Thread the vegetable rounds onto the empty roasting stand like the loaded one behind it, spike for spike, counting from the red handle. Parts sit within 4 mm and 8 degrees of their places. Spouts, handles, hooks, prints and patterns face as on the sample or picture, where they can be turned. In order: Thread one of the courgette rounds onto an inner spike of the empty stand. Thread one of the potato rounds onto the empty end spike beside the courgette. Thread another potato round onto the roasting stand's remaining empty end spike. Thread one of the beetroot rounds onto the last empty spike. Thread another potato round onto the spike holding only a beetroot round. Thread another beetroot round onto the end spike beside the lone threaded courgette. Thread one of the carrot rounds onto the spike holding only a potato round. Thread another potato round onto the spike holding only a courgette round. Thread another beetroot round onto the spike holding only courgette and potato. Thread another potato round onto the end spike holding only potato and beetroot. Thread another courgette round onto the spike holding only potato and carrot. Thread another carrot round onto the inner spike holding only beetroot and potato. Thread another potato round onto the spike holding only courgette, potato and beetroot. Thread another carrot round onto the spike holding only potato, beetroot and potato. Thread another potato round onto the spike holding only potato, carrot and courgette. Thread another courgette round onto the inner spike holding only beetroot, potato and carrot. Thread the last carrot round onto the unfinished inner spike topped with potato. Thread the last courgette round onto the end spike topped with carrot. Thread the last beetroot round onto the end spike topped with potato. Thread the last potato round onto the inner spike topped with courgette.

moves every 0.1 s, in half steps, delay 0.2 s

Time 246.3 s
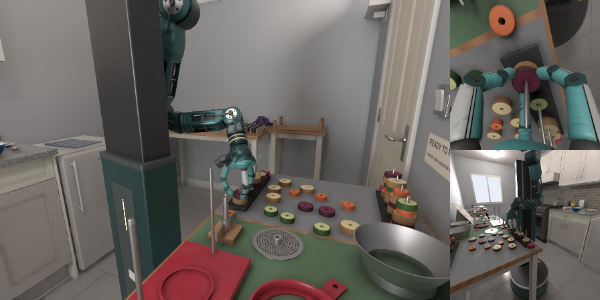C514 R516580432501600499475501597039t500474652i525514651m475515651e446520462

R500502500t500499500i500500501m501500500
Ri501500500m499500500
R500502500t500499500i501501500m499501500
R500498500t500498500m499501500
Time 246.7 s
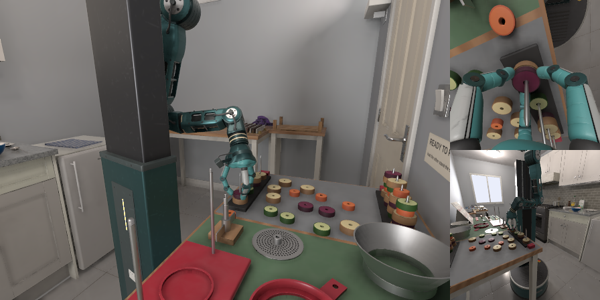C514 R516580432500600500475501597043t500472652i526515652m473515651e446520462

R500480500t500496500i503502500m497502500
R503456500
R510426502500498500500t500497500
R519408507500494500500t500497500
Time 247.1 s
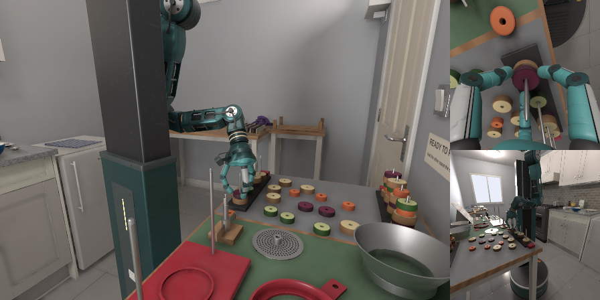C514 R516576432500600500475501597049t500469652i528516652m471517652e446520462

R541414515500486500500
R562438523501480502500t500498500m500500501
R586476529501474502500i501500500
R598512535501472502500
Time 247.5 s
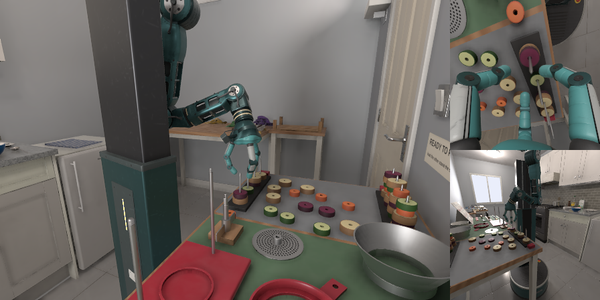C514 R523559434501600499467501594052t500466652i530517652m470517652e455522459

R602540536500470500500
R601552535500470500500
R598558535502470499500
R595558534502470499500
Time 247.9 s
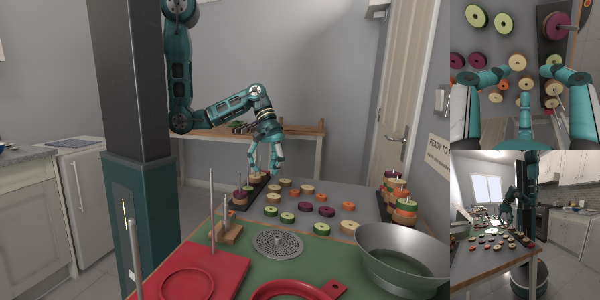C514 R544565442499600499448500586053t500465652i530517652m470517652e471523457

R587560531500472497500
R576558527500478497500
R551550517500486497500
R525538508500492497500
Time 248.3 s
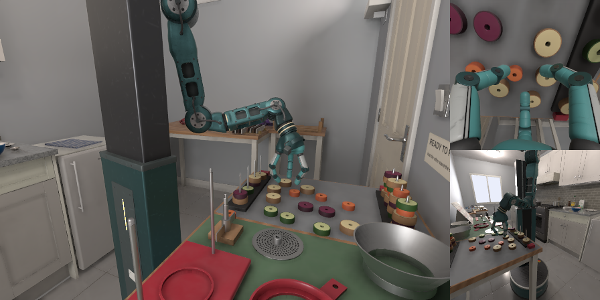C514 R562577448499600500433500574053t500465652i530517652m470517652e484522458

R506522500
R500508500
hold
hold
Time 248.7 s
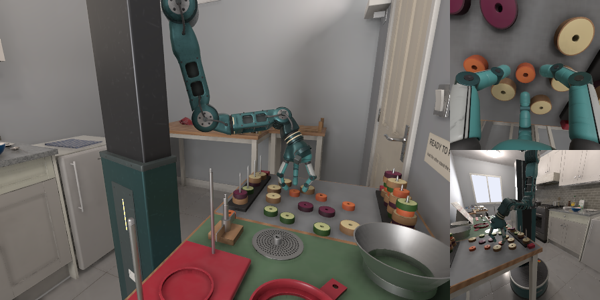C514 R565582449500600500430500571053t500465652i530517652m470517652e487522458

R500508500t500502500i499499500m502499500
R500514500t500505500i497498500m504498500
R499518498m504498500
R499516498t500504500i497498500m504498500
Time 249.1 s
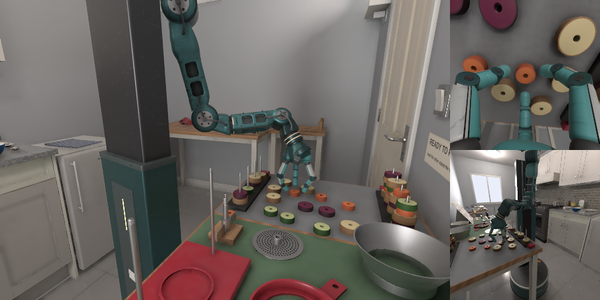C514 R565583449500600500430500572050t500467652i529517652m471517652e487522458

R498514501t500504500i497498500m504498500
R500510500t500504500i497498500m504498500
R501506502t500504500i497498500m504498500
Rt500504500i497498500m504498500
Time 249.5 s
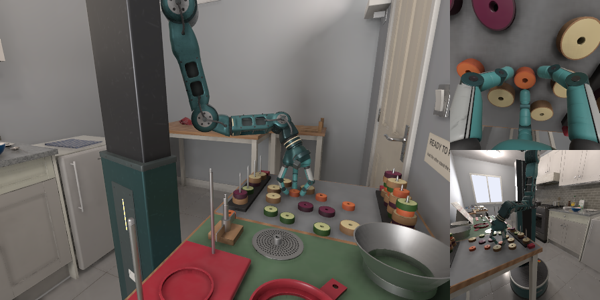C514 R565586449500600500430500572040t500472652i526515652m476514652e487522458

Rt500504500i497498500m504498500
Rt500504500i497498500m504498500
Rt500499500i497498501m501500500
R499496498t500507497i491495496m510494495
R498482501501500502500t500516493i481489490m520488489
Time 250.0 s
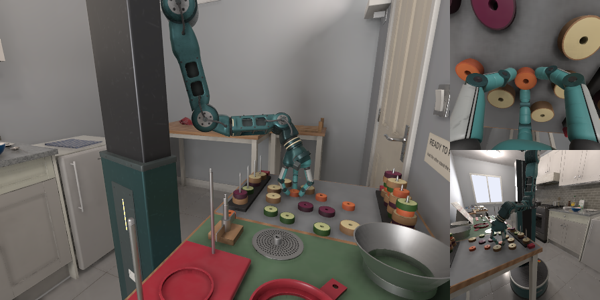C514 R565587449501600500430501572033t500476653i523513652m479512653e487522458

R497464505t500523488i473485483m528484482
R489442518t500521489
R475428535500498500500
R460426552500496500500t500520490
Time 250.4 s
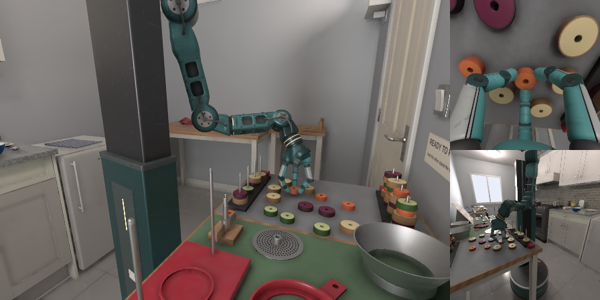C514 R565582450500600500430500572029t500478651i521512651m480511652e486522458

R452432564
R448440571498496501500
R444446576
R444450579501496502500
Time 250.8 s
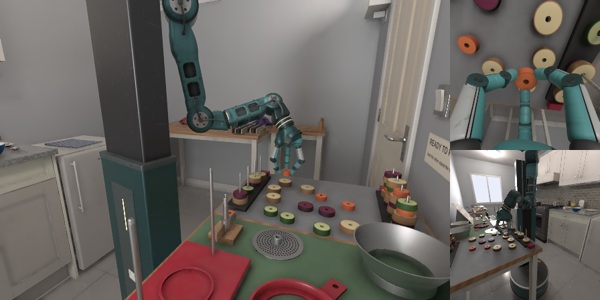C514 R556567461501600500429501570029t500479651i521512651m480511652e480523459

R444454579501496502500
R449464573501496502500
R455476562501496502500
R468494543
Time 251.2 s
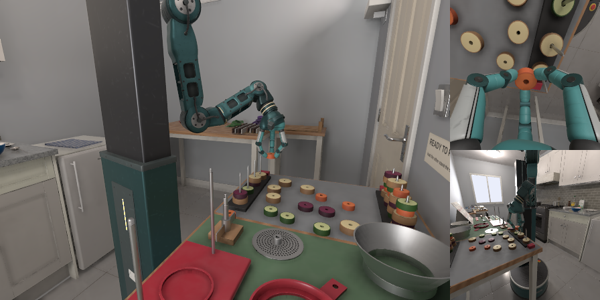C514 R545557477501600499427501568029t500479651i521512651m480511652e477523461

R484508524
R495510510
hold
R500502500
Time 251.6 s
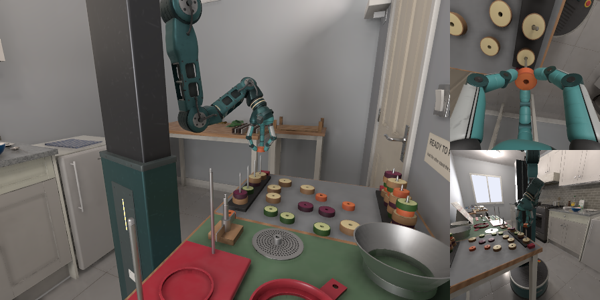C514 R539556485501600500426500567029t500479651i521512651m480511652e476523461

hold
hold
R502508499500498500500
R502518499
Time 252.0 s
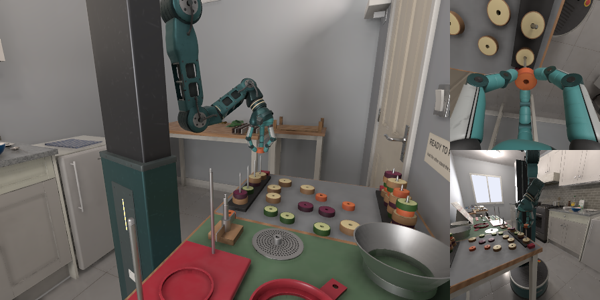C514 R539556485500600500426500567029t500479651i521512651m480511652e476523461

R502524499
R500522497
R500522500
R500524500
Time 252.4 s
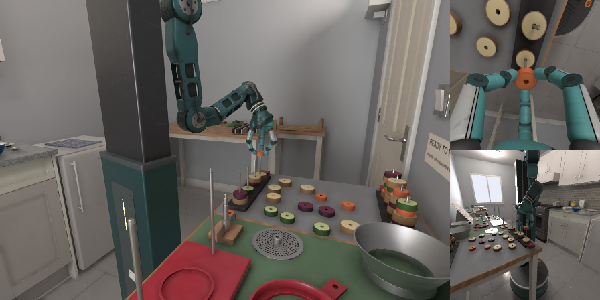C514 R540560485500600500425500566029t500479651i521512651m480511651e475523460

R500522500
hold
hold
R500508500t500510495i487492494m514492493
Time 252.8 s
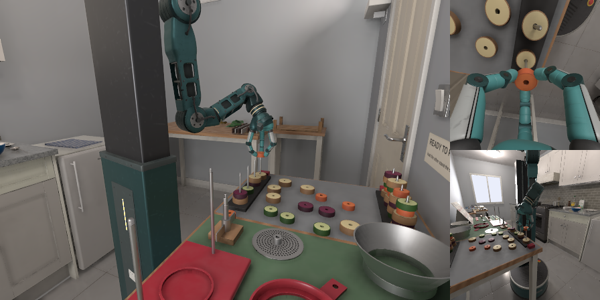C514 R540561484501600500425500566029t500479651i521512651m481511651e475523460

R500500500t500499500i499500500m501500500
R500500500i501500500m499500500
Rt500499500i501501500m499501500
Rt500499500i501501500m499501500
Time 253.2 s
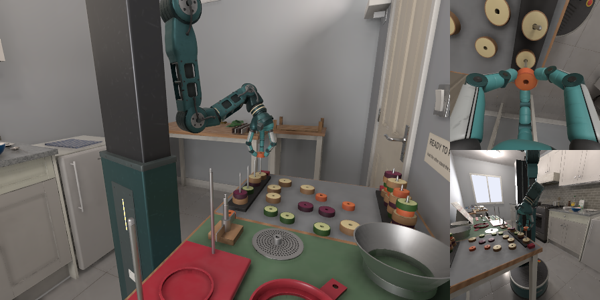C514 R540561485500600500425500566032t500477651i523513651m479512652e475523460

R497498500t500498500i502501500m498501500
R498482501t500497500
R498466501m498501500
R500472503i499499500
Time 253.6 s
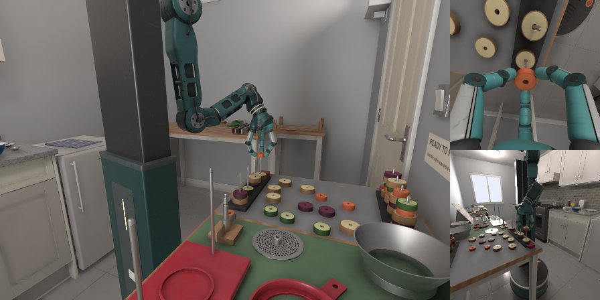C514 R539560484500600500425500566037t500475651i524514651m477513652e475523460

R498488501t500498500i500500501m498501500
Rt500497501i501500501
hold
Rt500501501i499499501m501499501
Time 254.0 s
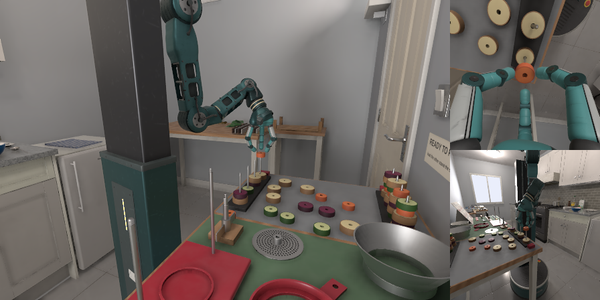C514 R539556485500600500425500566041t500471652i525514652m475514652e476523461

Rt500507500i494496500m507496500
Rt500512500i490494500m509495500
Rt500506500i495497500m505497500
Rt500506498i492495497m508496497
Rt500502500i498499500m501499500
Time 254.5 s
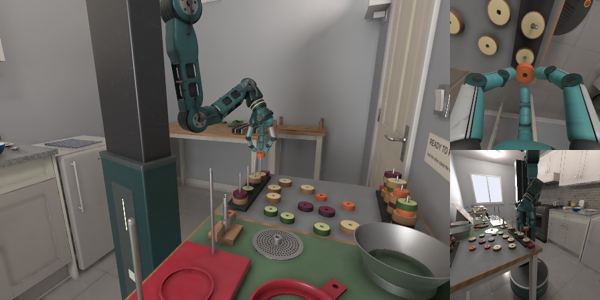C514 R539556485500600500425500566026t500479652i519511653m481511652e476523461

Rt500502499i497498499m502499499
Rt500509497i489494495m510494495
Rt500501501i500500501m500500501
Rt500501500i498499499m502499500
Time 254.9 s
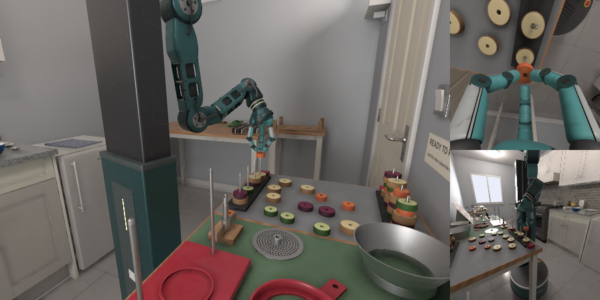C514 R539556485500600500425500566019t500482652i515509652m484509651e476523461

Rt500507497i491495495m509495496
Rt500499500i501501501m499501501
R500502500t500505498i494497497m506497497
R500514500t500494503i507504504m494503504
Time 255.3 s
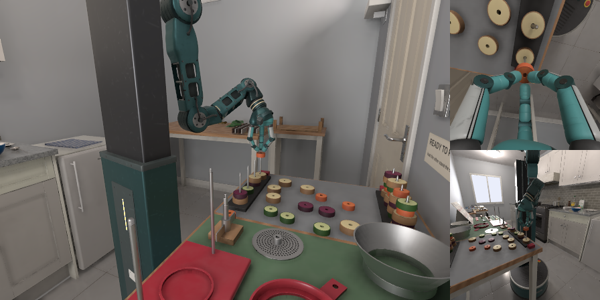C514 R539556485500600500425500566004t500489650i508504648m491505649e476523461

R500526500
R500540500
R499556498t500496502i505503503m495503503
R499574498i506503504
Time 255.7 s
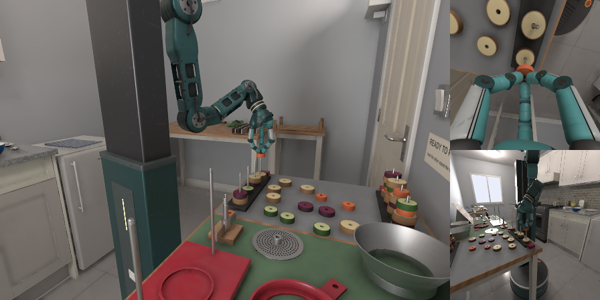C514 R540558485501600500425500566007t500487650i510506650m490506650e475523460

R500580500t500495503i507504504m494504503
R500578500t500494504i507504505m493504504
R499572498t500493504i508505505m492505504
R499560498t500492504i509505506m491505505
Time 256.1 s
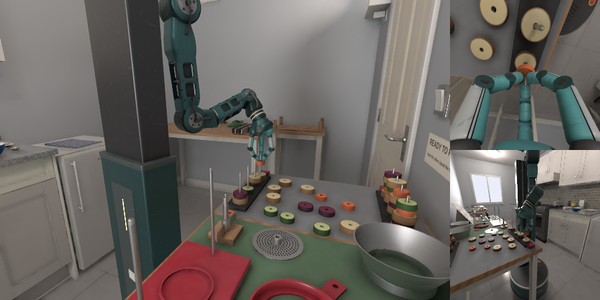C514 R539569485501600500425500566007t500487650i510506650m490506650e473523459

R497548500i509505505
Rt500493503i510506505m491505505
hold
Ri510506505
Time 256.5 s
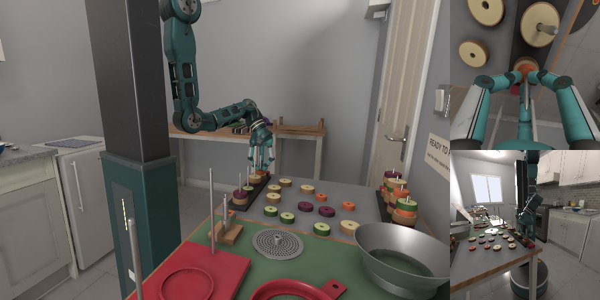C514 R540576485501600500425501566012t500486652i511507651m488507652e473523458

Rt500492503i511506505m491505504
R497524500t500489503i513508505m489506504
R497508500t500482503i520511504m483510504
R497490500t500474502i527516503m475514503
R497470500t500483499i533519501m470517501
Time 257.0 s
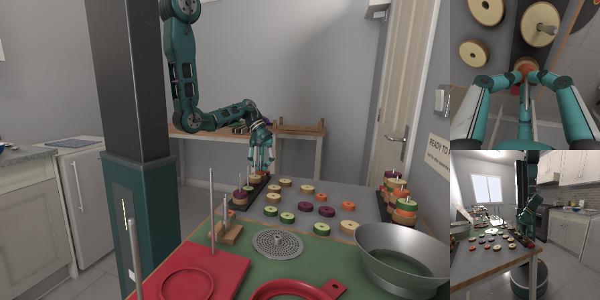C514 R540576485501600500425501566021t500477654i514508652m485509652e473523458

R502452499t500489498i520512498m484509498
R510436497t500496499i504502498m496502498
R523428490500498500500i495497499m504498499
R543448479498496501500i493496500
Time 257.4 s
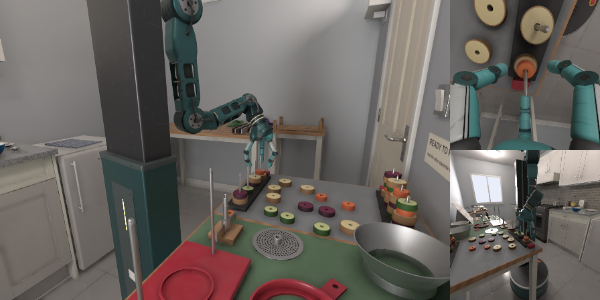C514 R540567484500600500425500566074t500459653i542525653m460523653e474523459

R559478468498494501500t500501500
R559510452500494500500
R548532436500494500500
R519550423500492500500
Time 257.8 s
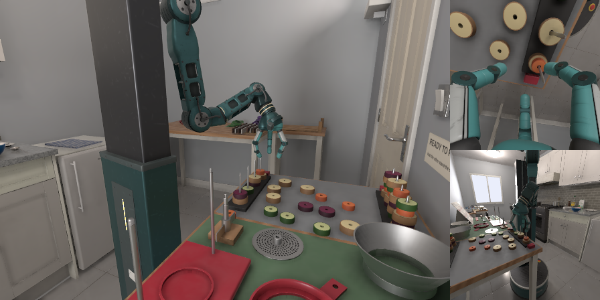C514 R551561478500600500423500564066t500459653i536521653m464521653e480523462

R494560419500492500500
R475566424499494498500
R469568439500494497500
R477558464
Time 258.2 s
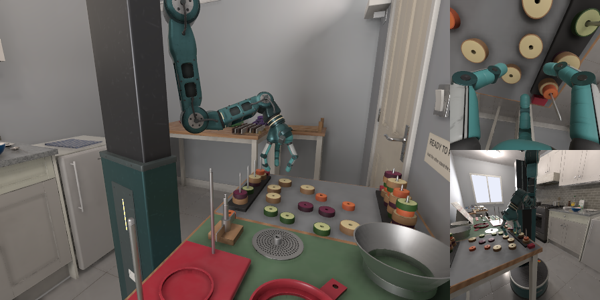C514 R551573462499600500420499560065t500460653i536521653m464521653e474523458

R490544485
R499524496
R500510500
hold
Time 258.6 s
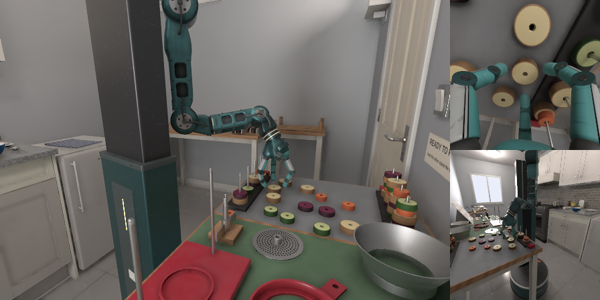C514 R548582457500600500419499558065t500460653i536521653m464521653e469523457

hold
R498512501t500504500i497498500m503498500
R498524501t500506500i495497500m505497500
R500524500
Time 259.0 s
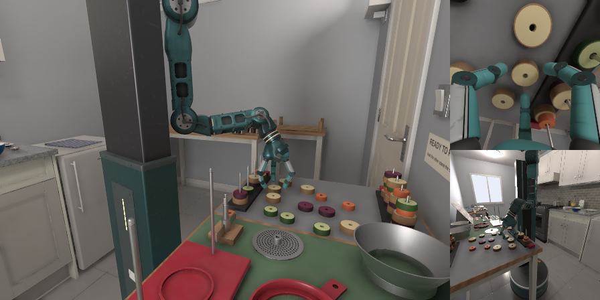C514 R548583457500600500419500558064t500460653i535520653m465520653e469523457

R500514500t500506500i495497500m505497500
Rt500506500i495497500m505497500
Rt500506500i495497500m505497500
Rt500506500i495497500m505497500
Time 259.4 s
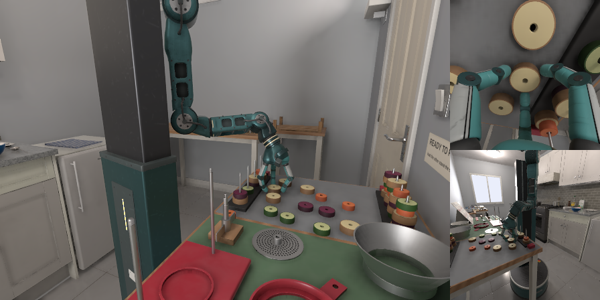C514 R548586458500600500419500558050t500468653i529517653m471517653e469523457

Rt500505498i494497498m506497498
Rt500513495i483490493m517490493
R500498500t500521490i473485486m527485486
R502480499t500524489i471483484m529483484
R499458496498502501500
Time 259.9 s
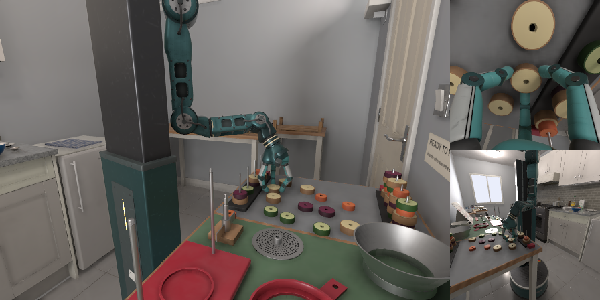C514 R548586457500600500419500558044t500471652i527516653m473516653e469523457

R495432485500508500500
R489414472500516500500
R479412457500526500500
R469420448498534501500
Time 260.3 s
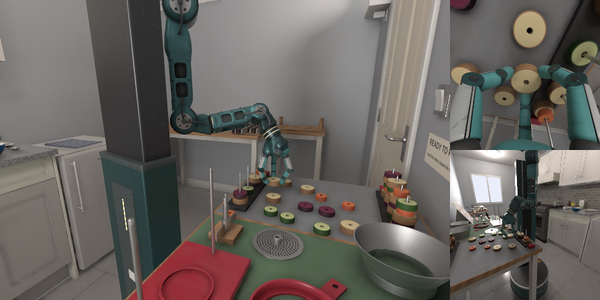C514 R547573455500600500422500563043t500472652i527515652m473515652e468523457

R454434450498538501500
R443444462500538500500
R436454484500538500500
R433460505498538501500
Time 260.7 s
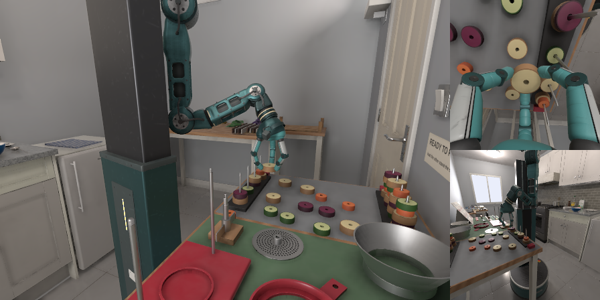C514 R539559445500600500440500580043t500472652i527515652m473515652e466523457

R437472525498538501500
R446486533498534501500
R464506526500524503500
R483518514501512502500
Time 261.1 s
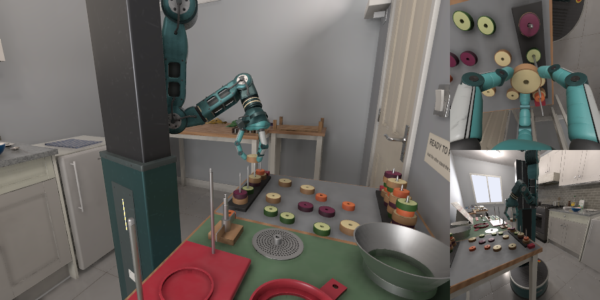C514 R526553448501600499464501593043t500472652i527515652m473515652e460523455

R494518505
hold
hold
hold
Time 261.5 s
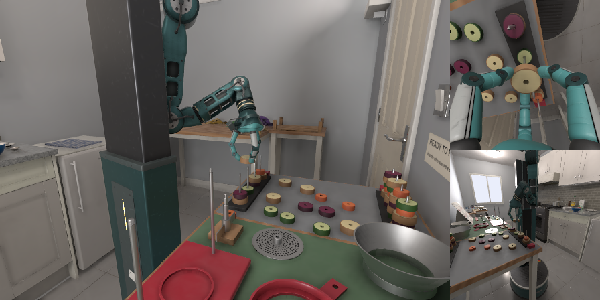C514 R523556450500600500469500595043t500472652i527515652m473515652e458522454

R503510497
R505520496
R503524497
R502522499
R500524500
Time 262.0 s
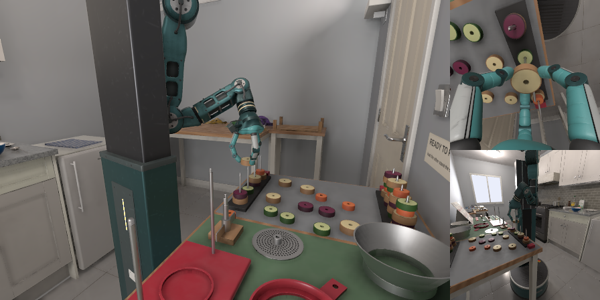C514 R524558450500600500469500595043t500472652i527515652m473515652e457522454

R500532500
R500546500
R501558502
R501566502
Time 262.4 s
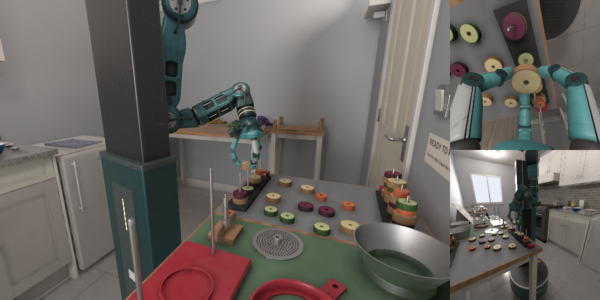C514 R524562449500600500469500595043t500472652i527515652m473515652e455522454

R500568500
R500566500
R500560500
R500550500
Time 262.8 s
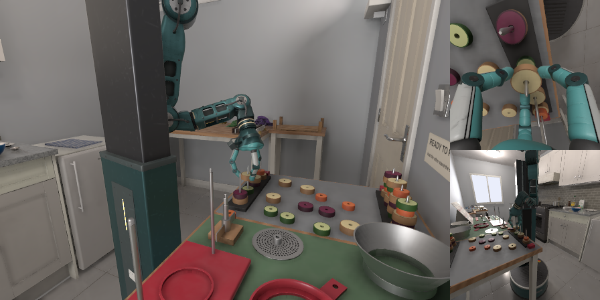C514 R524574449500600500469500595043t500472652i527515652m473515652e454522454

R500538500
R500526500
hold
hold
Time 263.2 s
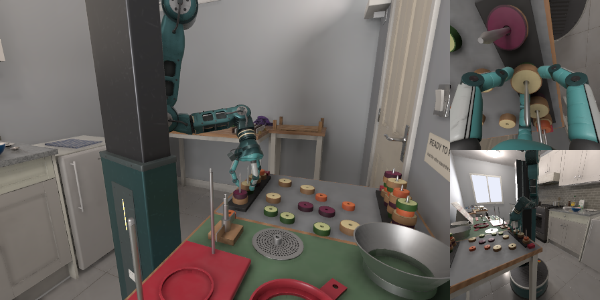C514 R524580449501600500469500595043t500472652i527515651m473515652e453521454

R501510502t500517493i478487490m522487490
R501504502t500506498i492495498m508495498
R500502500t500499500i500500501m500500501
R500502500t500499500i501500500m499501500
